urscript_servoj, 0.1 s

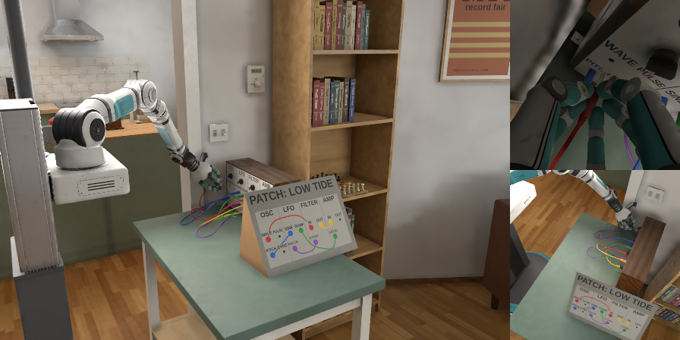R joints -44 73 67 98 -30 43, 698 447 127, 71 0 -71, -22 -95 -21, 17, tips 0 -16 147, 15 -5 147, 9 13 147, -9 15 147, -16 -7 147. Torso joints 795. Base. Camera -113 -1311 735, 48 83 -27, 86 -50 -1
servoj([-0.7704, 1.2684, 1.1712, 1.7113, -0.5219, 0.7534])
rq_move(227)
set_thumb([0.000, -0.016, 0.147])
set_index([0.015, -0.005, 0.147])
set_middle([0.009, 0.013, 0.147])
set_ring([-0.009, 0.015, 0.147])
set_little([-0.016, -0.007, 0.147])
set_torso([0.795])
set_base([0.000, 0.000, 0.0000])

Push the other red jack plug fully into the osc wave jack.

servoj([-0.7570, 1.2807, 1.1226, 1.8294, -0.5139, 0.6365])
rq_move(228)
set_middle([0.010, 0.013, 0.147])
set_ring([-0.014, -0.011, 0.135])
set_little([-0.004, 0.017, 0.135])
set_base([0.000, 0.000, 0.0001])
